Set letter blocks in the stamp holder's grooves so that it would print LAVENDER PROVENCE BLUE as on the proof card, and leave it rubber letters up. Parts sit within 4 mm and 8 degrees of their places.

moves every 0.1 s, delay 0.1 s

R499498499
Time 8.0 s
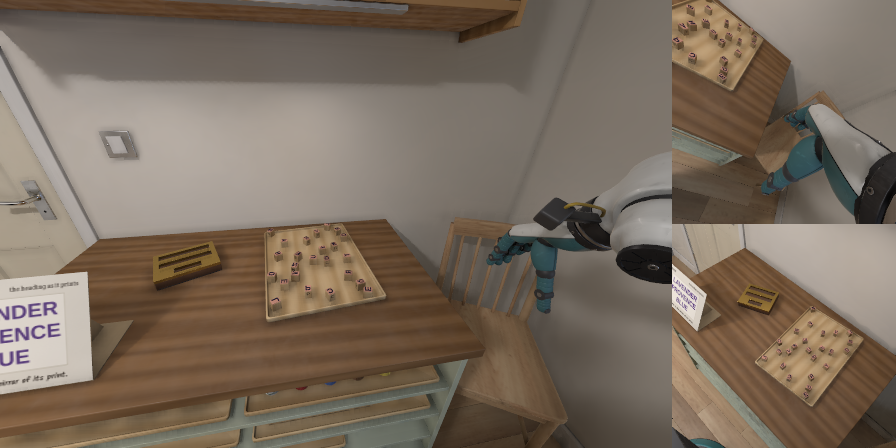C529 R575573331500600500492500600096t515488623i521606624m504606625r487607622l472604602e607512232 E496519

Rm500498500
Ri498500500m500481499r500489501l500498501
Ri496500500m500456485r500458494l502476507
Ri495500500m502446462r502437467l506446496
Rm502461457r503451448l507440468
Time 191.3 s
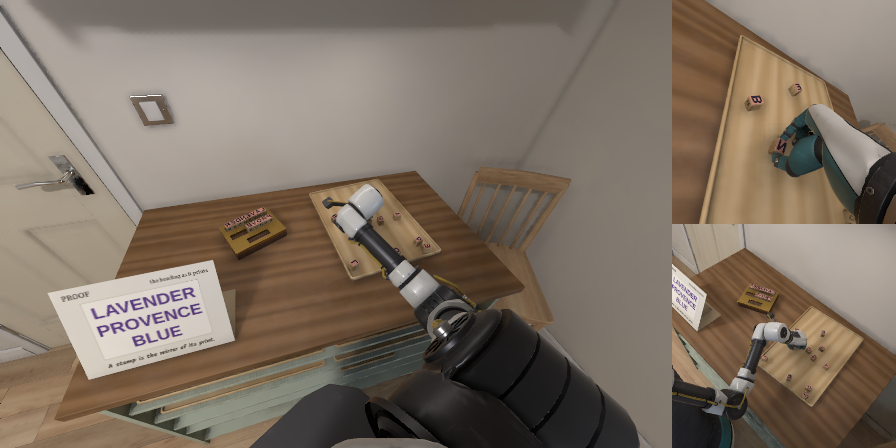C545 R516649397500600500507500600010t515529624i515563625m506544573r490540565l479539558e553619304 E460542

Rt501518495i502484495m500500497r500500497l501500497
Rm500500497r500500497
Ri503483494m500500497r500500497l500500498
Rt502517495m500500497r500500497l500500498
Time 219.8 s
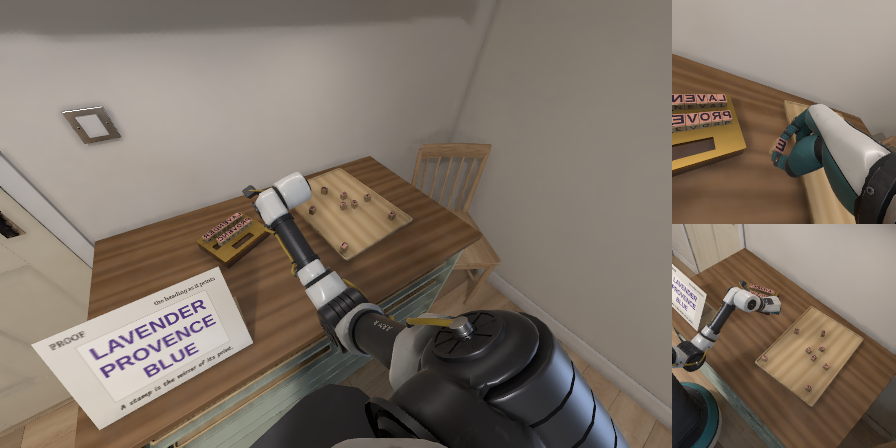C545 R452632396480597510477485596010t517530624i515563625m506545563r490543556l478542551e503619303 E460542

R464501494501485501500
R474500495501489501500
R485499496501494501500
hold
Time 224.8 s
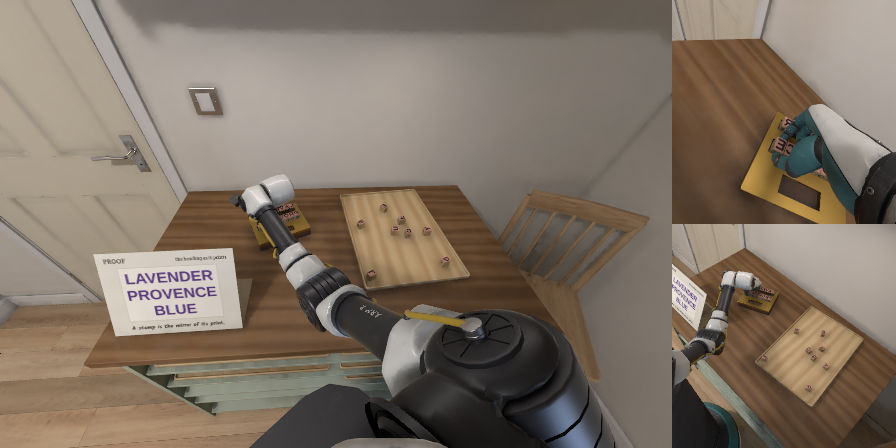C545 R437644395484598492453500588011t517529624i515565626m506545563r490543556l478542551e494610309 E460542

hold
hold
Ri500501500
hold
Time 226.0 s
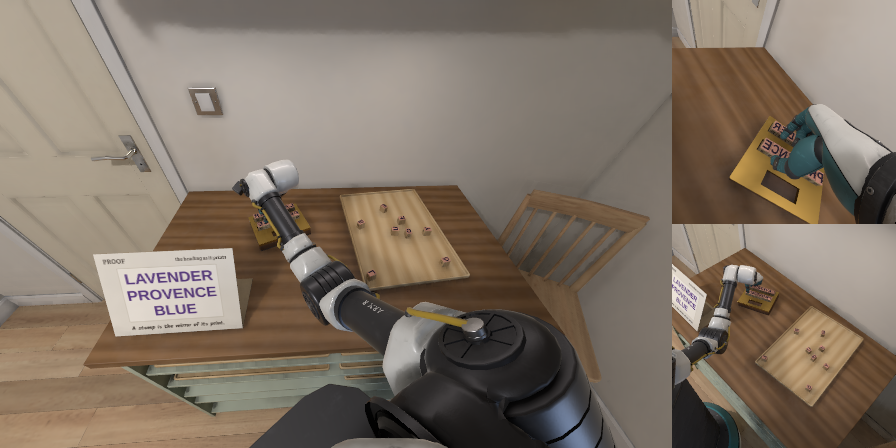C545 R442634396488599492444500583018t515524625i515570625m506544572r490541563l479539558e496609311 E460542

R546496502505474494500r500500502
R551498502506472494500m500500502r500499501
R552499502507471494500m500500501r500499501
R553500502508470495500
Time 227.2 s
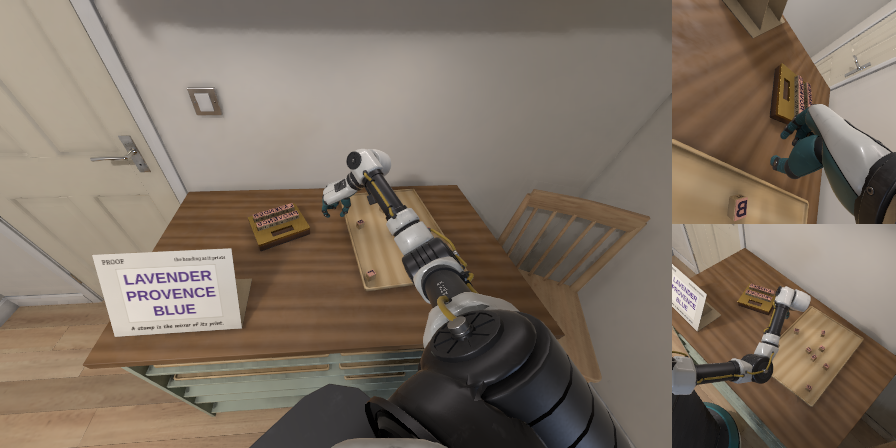C545 R503637400495597522402500479018t515524625i515570625m506544574r490540566l479539560e550601323 E460542

R550508502508473503500
R542506501507477503500
R532504500505482502500
R522502500503487501500
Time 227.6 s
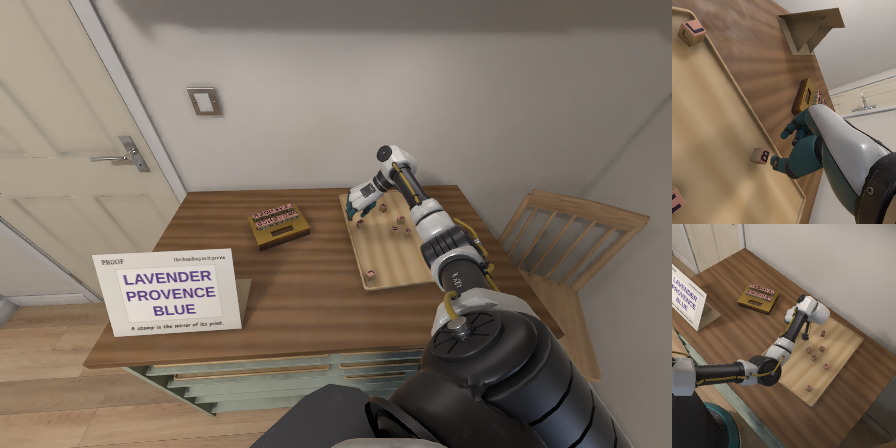C545 R518640402484595528412500452018t515524625i515570625m506544574r490540566l479539560e555596324 E460542

R512501499502493501500
R505500498501497500500
hold
hold
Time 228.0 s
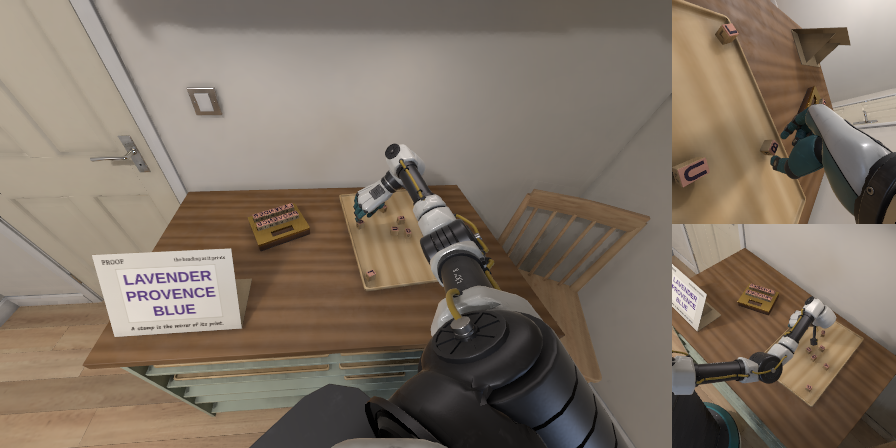C545 R522641402481594528417500444018t515524625i515570625m506544574r490540566l479539560e555593326 E460542

hold
hold
hold
R500497498
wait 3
R497502497
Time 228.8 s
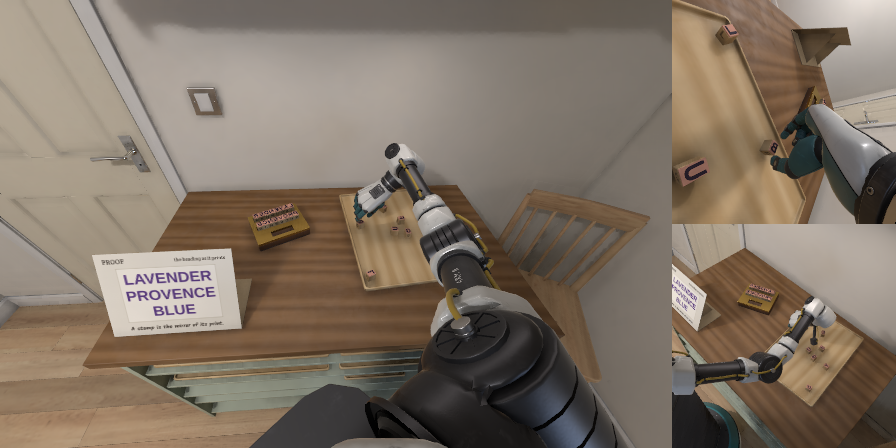C545 R522641402481594528417500444018t515524625i515570625m506544574r490540566l479539560e554593326 E460542

R494506497500499500500
R494510499
R495510501
R497510502
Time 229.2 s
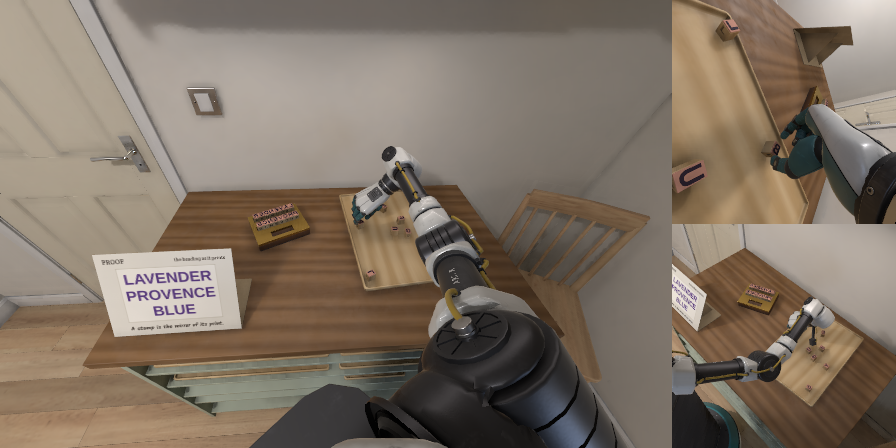C545 R521644402481594528418500443018t515524625i515570625m506544574r490540566l479539560e552594326 E460542

R497509501t500506500i500495500
R498507500
R499503499t500506500i500495500
Rt500505500i500495500
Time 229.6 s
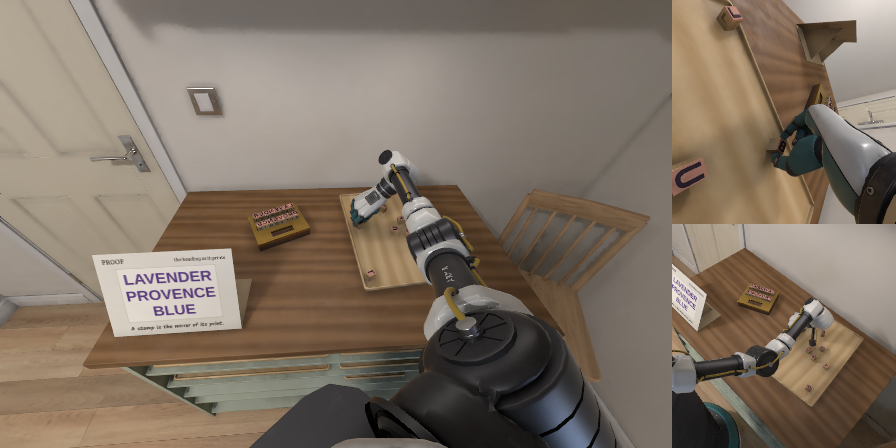C545 R520648403481594528418500443011t516528625i515566626m506544574r490540566l479539560e548594328 E460542

Rt500503499i500496499
Rt500510497i501490497m500500498r500500498l500500498
Rt501516495i502484495m500500497r500500497l501500497
Rt501517494i502484494m500500497r500500497
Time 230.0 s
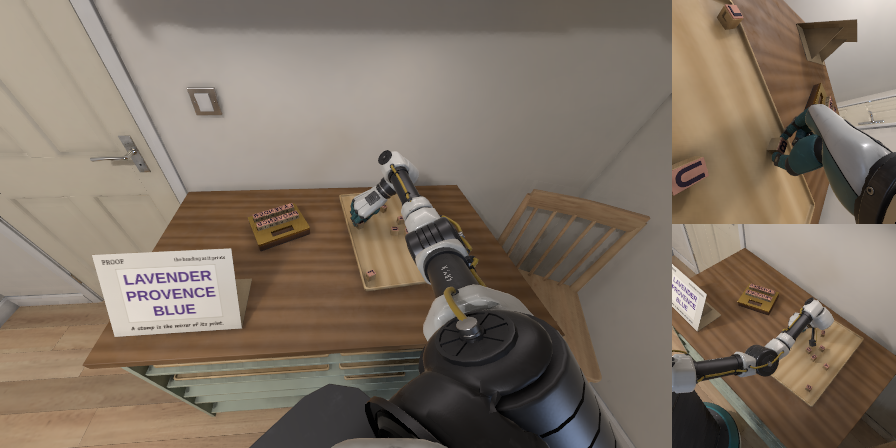C545 R520648403481594528418500443009t515530625i515564625m506544573r490540565l478539559e547594328 E460542

Rt502518494i503483494m500500497r500500497l501501497
Rt501518494m500500497r500500497
R500493497i503483495m500500497r500500497l500500498
R500485497m500500497r500500497l500500498
R499475497501501500500
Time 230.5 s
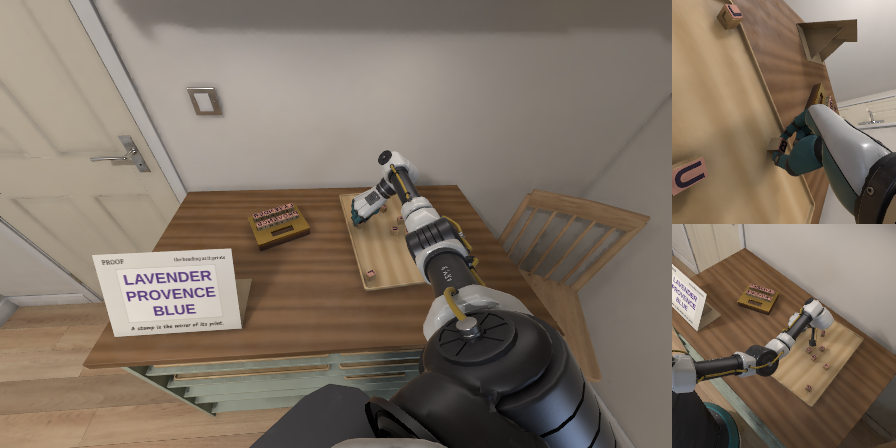C545 R520648403481594528418500443008t515531624i516564625m507544569r490540560l479540555e548594328 E460542

R498467497501502500500t502517495m500500497r500501498l500501498
R494466497500505501500
R487470496499510501500m500500497r500501498l500501498
R478479495499517502500
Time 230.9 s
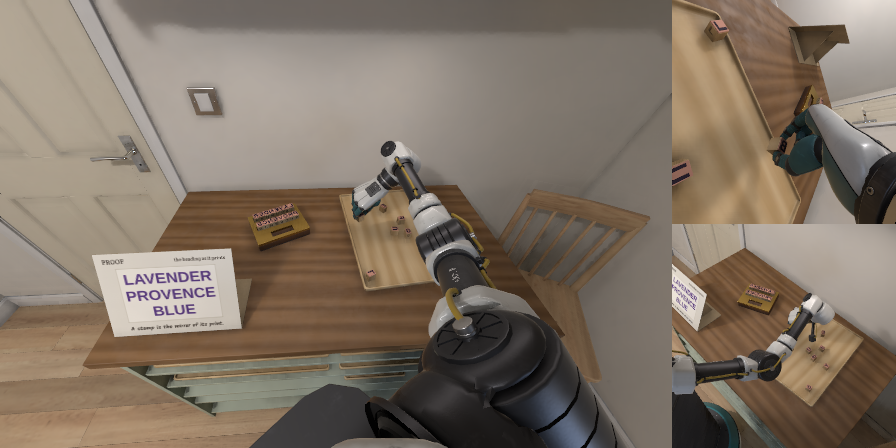C545 R518637403482594529415500447008t515531624i516564625m507544565r490541558l478541552e555593326 E460542

R471487493499522503500
R466492492499526504500m500501499r499502499
R463494491499529504500
R461494491499530504500
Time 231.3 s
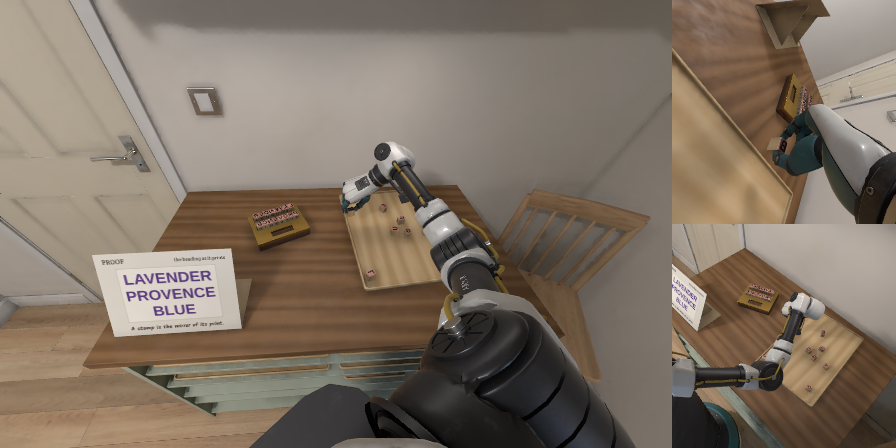C545 R509632402487594531405497470008t515531624i516564625m507544563r490542556l478541551e561596321 E460542

R460495491500530504500
R460496492500530504500
R460497492501530504500
R460498493501531505500
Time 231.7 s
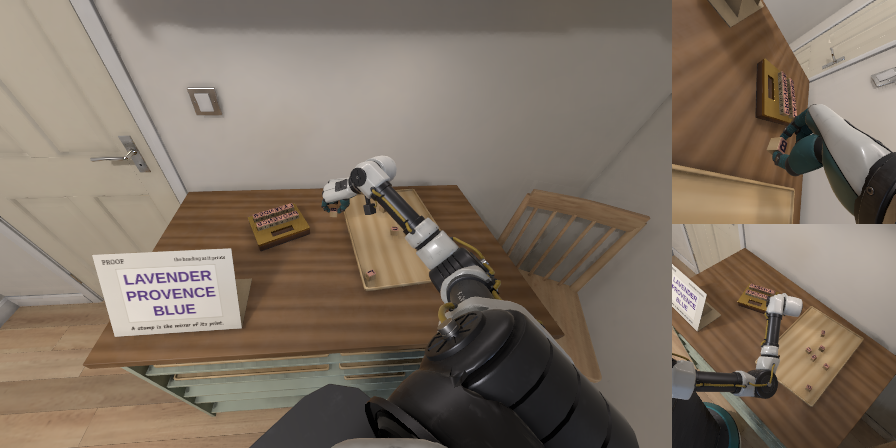C545 R495631399496594534401493509009t515531624i516564625m507545563r490543556l478542551e559605316 E460542

R461499493501530504500
R461500493502530504500
R461501492502530503500
R461503492502531502500
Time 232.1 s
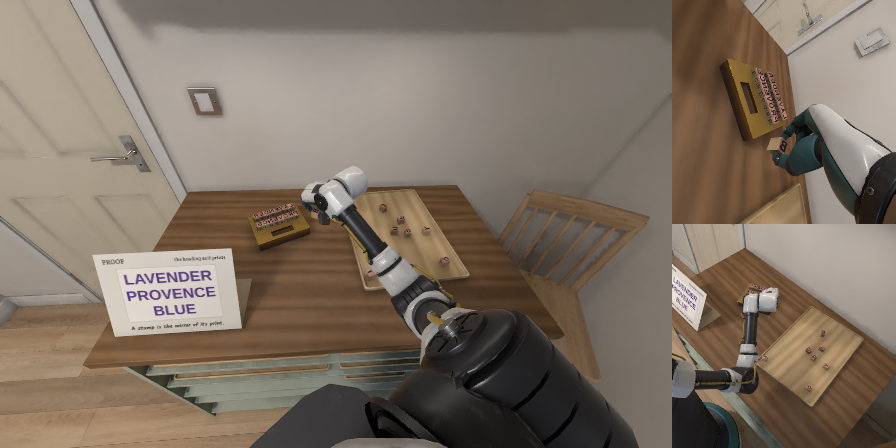C545 R481631397504594535412486546009t515531624i516564625m507545563r490543556l478542551e538620308 E460542

R462504492502530502500
R464504493502528502500
R469503493502524501500
R476502495502518500500
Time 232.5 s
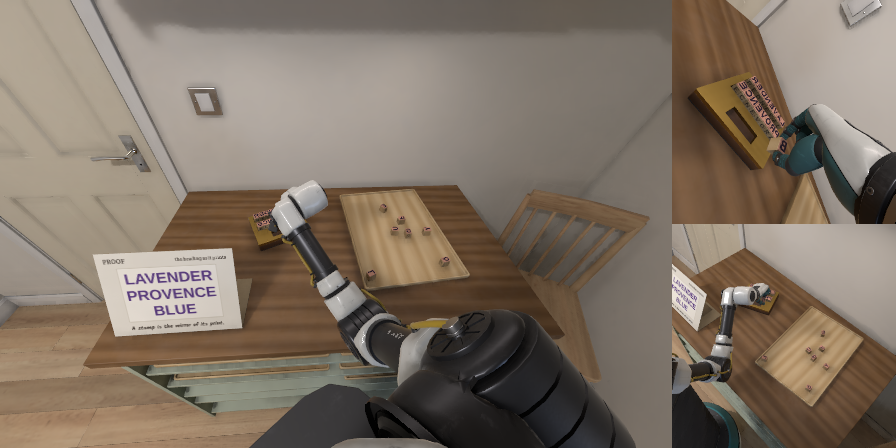C545 R466633394514593533441481578009t515531624i516564625m507545563r490543556l478542551e507625297 E460542

R483501496502513500500
R490501497501508500500
hold
hold
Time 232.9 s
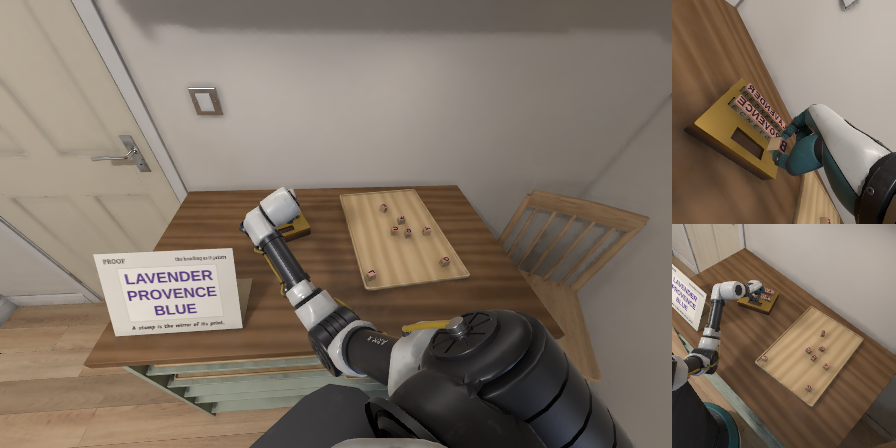C545 R460634393519593532454480586009t515531624i516564625m507545563r490543556l478542551e500623294 E460542

hold
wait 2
R501506499502502500500
R503514500502503500500
R503518500t503517495
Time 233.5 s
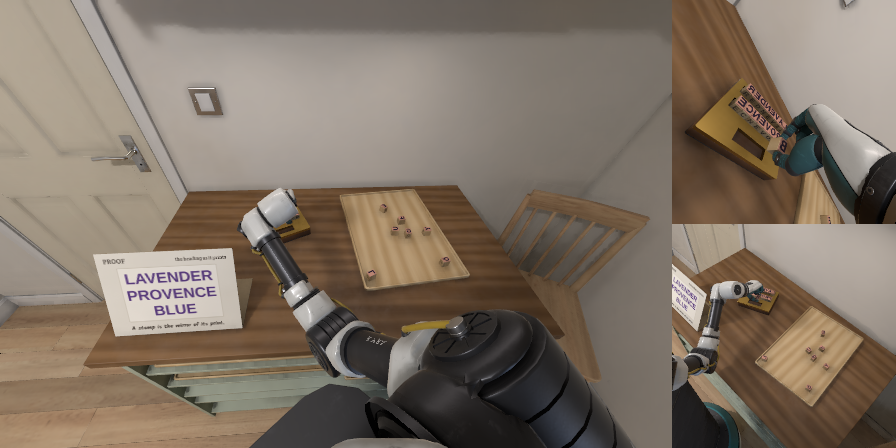C545 R460635393520593532455479587009t515531624i516564625m507545563r490543556l478542551e499623294 E460542

R502514500501501500500
R501509499
R501506498
R500502497499500500500
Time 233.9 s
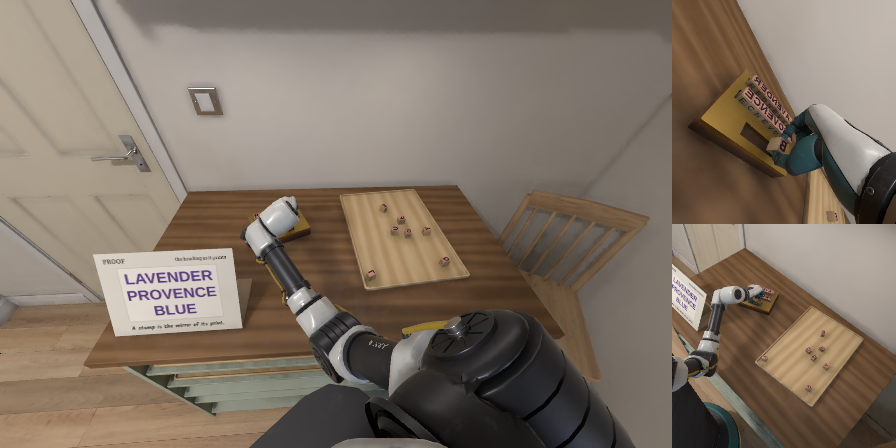C545 R461641394521592533457478588009t516531624i516564625m507545563r490543556l478542551e501625292 E460542

R501502497498500499500
R500501499494500497500
R500502502490500495500
R499502504488500494500
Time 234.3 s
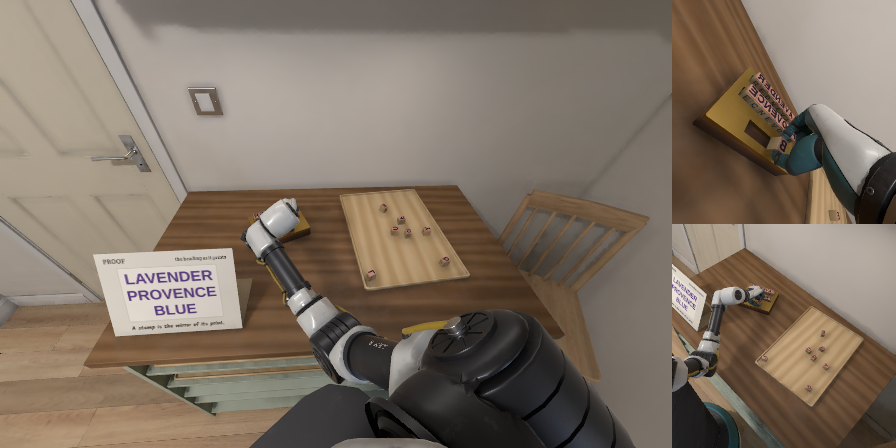C545 R461643393522593530457481588008t516532624i516565626m507545563r490543556l478542551e501625293 E460542

R500502504490500494500
R500500502494500496500
hold
R500498499499500500500
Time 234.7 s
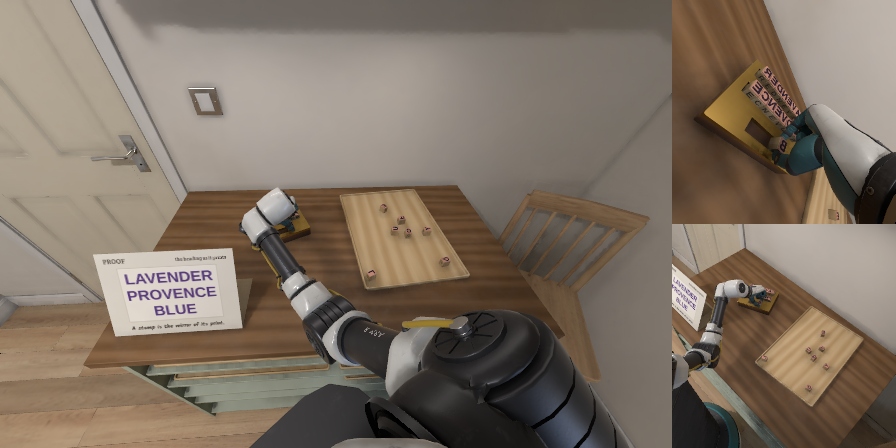C545 R461644395529594518456496590009t516531624i516564626m507545563r490543556l478542551e497620299 E460542

hold
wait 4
R500499499
hold
hold
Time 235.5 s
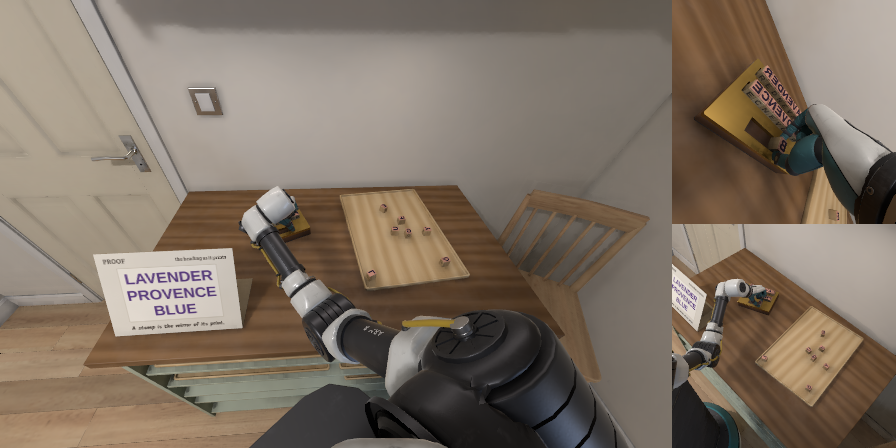C545 R461644395529594517456497590009t516531624i516564626m507545563r490543556l478542551e497619299 E460542

Rt500508498i501491498
Rt500499500i500499500
Rt500498500i500502500
R500499499t500496500i500504500
Rt500496500i500504500
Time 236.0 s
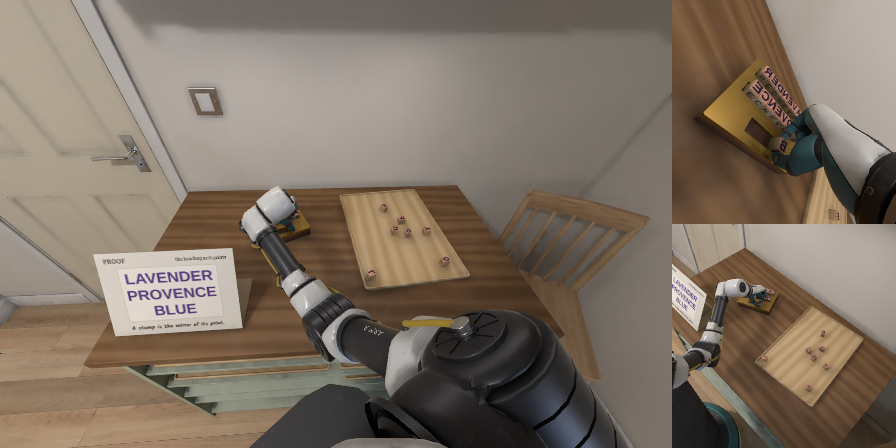C545 R461644395529594517456497590011t516529624i516566626m507545563r490543556l478542551e497619299 E460542

hold
Rt501497500i500501500
Rt501497500
R500495499
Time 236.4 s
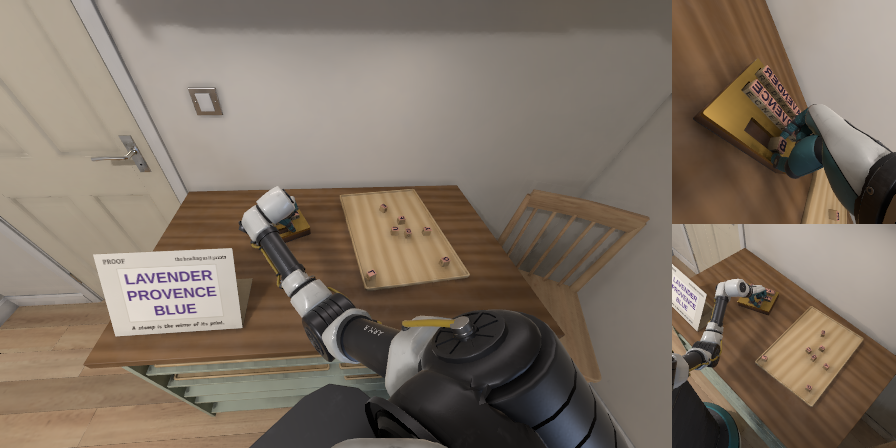C545 R461644395529594517456497590016t516526624i516569626m507545563r490543556l478542551e497619299 E460542

R500489499
R500480498m500500501r500500501l500500501
R502474497500499501500t499500500m500499505r500500503l500500503
R507474494499495502500t499499500m500499506r500499503l500499503
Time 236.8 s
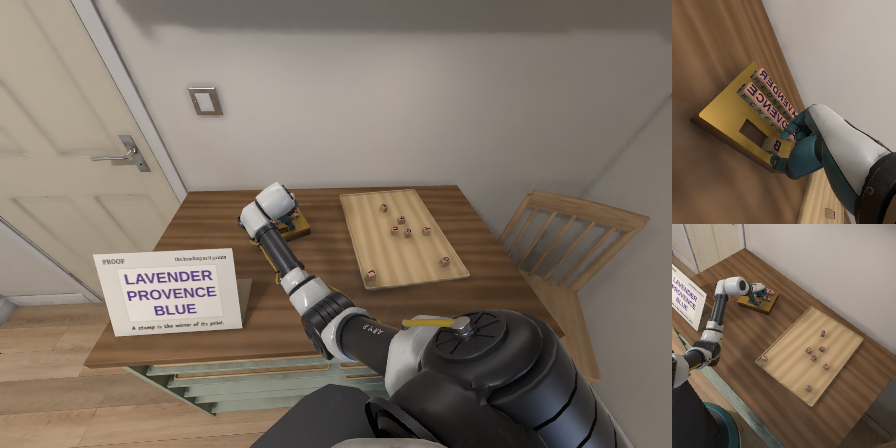C545 R461640395528594517456497590018t516524624i516570626m507545563r490543557l478542552e497619300 E460542

R516478490498489504500m500500506r500498506l501498505
R525486484496483506500m500500506r500499504l501498504
R533492480494478507500m500500502r500500504l500500503
R536496477493475508500m500500502r500500502l500500502
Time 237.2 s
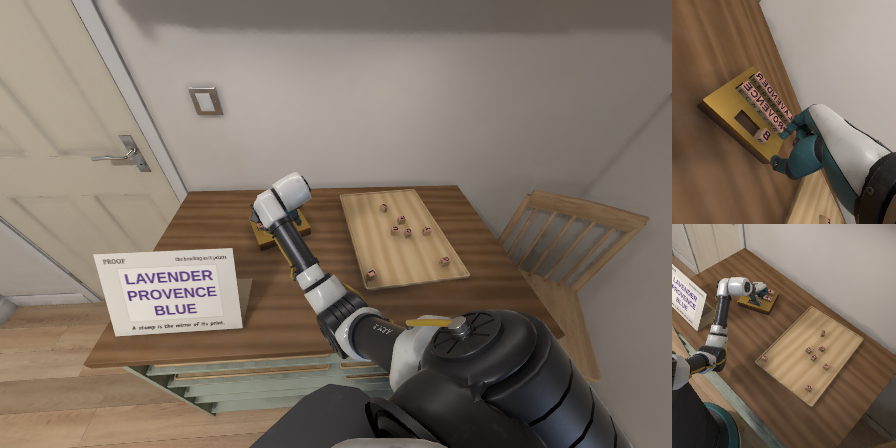C545 R468633391520596518442497582018t516524624i516570626m507544571r490541562l478539557e504621301 E460542

R537498476492474508500m500500502r500500502
R537499476491473507500r500500502
R536500476490473506500l501500501
R536500476489473505500m500500501r500499501
